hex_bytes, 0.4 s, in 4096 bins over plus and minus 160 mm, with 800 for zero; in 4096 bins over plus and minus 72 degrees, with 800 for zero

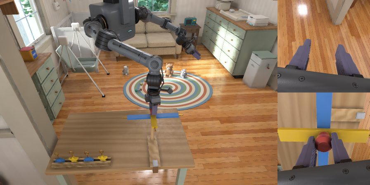R 63 675 761, -1 100 0, 24 0 -97, 33. L 490 642 1393, 74 63 -22, -29 0 -96, 52. Base. Camera 937, -2 58 81, 100 3 0

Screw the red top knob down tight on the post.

7FE8008027F87FFCFBBFA800800800800800800714800800800
